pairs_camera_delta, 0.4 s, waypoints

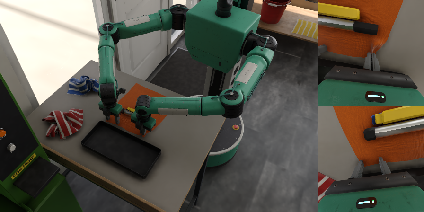R -238 71 1446, -1 67 74, 88 35 -31, 47. L -79 128 1387, -6 63 77, 86 42 -28, 2. Base. Camera 1941, 0 -66 -75

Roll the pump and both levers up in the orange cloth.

R: position x=+0 y=+2 z=+3 rotation rx=+0.4 ry=+0.0 rz=+0.0 grip=-7 | L: position x=-3 y=-1 z=+1 rotation rx=+0.6 ry=-0.7 rz=+0.6 grip=-1 | base forward=+0 left=+0 turn_left=+0.0
